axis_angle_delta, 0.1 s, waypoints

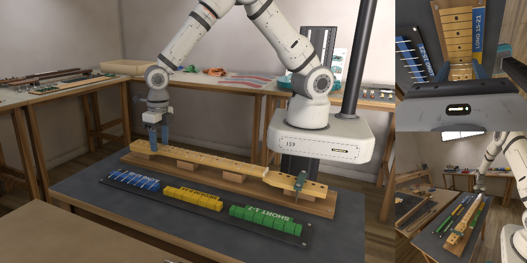R 363 -451 72, 0 0 -100, -99 13 0, 54. Base. Camera 1168 -18 456, -88 -32 -35, -35 94 0

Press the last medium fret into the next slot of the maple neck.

position: 0.0 0.0 -1.0; rotation: 0.22 -0.08 -0.97 0.2; gripper: 4.4
base: 0.0 0.0 0.0
